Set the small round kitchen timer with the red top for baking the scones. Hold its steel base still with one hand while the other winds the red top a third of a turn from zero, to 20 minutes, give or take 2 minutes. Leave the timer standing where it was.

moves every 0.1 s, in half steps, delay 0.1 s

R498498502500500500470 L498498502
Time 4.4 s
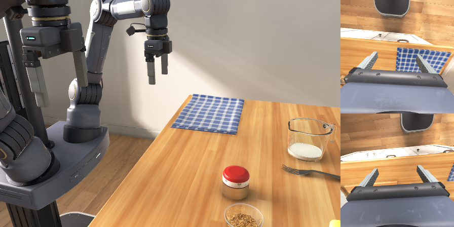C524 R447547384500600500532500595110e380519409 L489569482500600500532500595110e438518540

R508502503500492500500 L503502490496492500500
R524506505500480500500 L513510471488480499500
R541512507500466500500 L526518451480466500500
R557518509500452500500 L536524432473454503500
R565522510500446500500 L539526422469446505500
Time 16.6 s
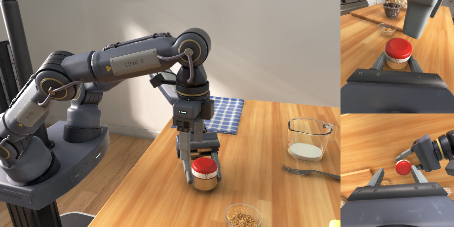C524 R509584391500600501541499591077e434543410 L523609393509542410401500489061e476557506

R476478481 L567504480
R487490490 L550506486
L533506492
L514502498
hold
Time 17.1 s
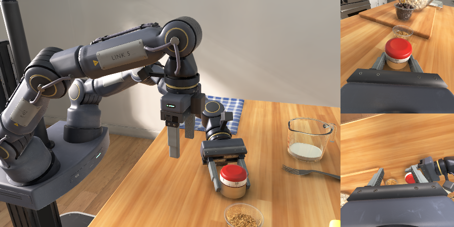C524 R505580387500600501541499591077e432542409 L536611389510542410401500489061e478567497

hold
hold
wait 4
L500498502500500500519
R498498504
hold
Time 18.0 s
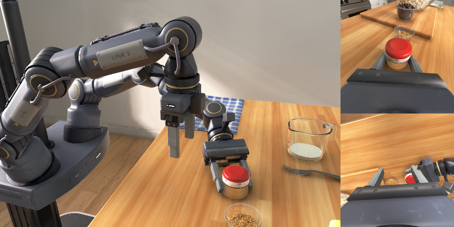C524 R505580387500600501541499591077e432542409 L537612389510542410401500489061e478568497

hold
hold
hold
L496492514
L494482536
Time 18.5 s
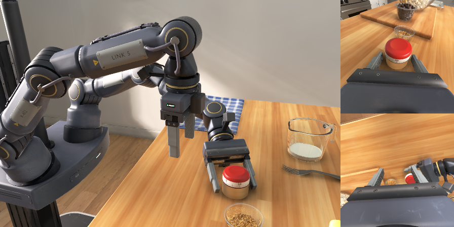C524 R505580387500600501541499591077e432542409 L536611389510542410401500489080e478567498

L494472556
L492466572
L490468567
L494474556
L494484534
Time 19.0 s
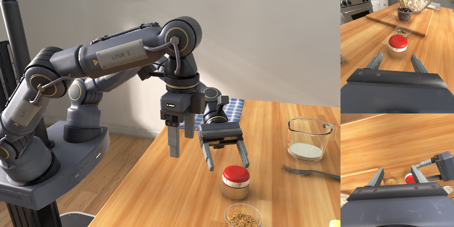C524 R505580388500600501541499591077e432542409 L535604405510542410401500489080e478555512

L496492516
hold
hold
hold
hold
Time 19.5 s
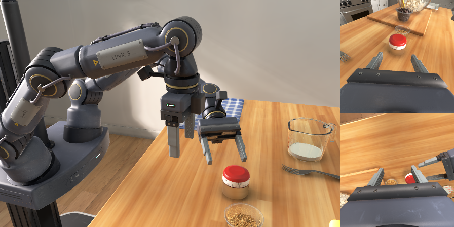C524 R505580388500600501541499591077e432542409 L535603406510542410401500489080e478553514

hold
hold
hold
hold
hold
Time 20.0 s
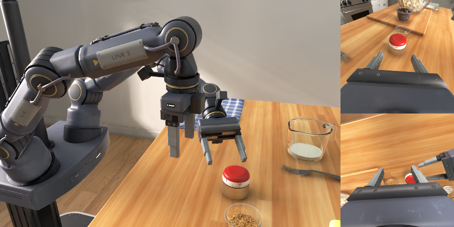C524 R505580388500600501541499591077e432542409 L535603406510542410401500489080e478553514

hold
hold
hold
hold
hold
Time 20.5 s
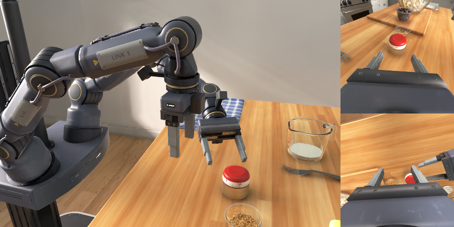C524 R505580388500600501541499591077e432542409 L535603406510542410401500489080e478553514

hold
hold
hold
hold
hold
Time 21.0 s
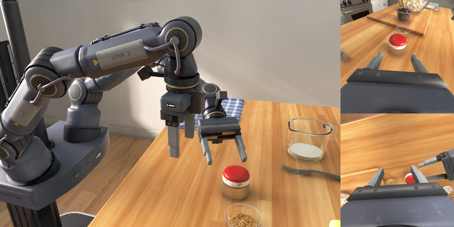C524 R505580388500600501541499591077e432542409 L535603406510542410401500489080e478553514

done
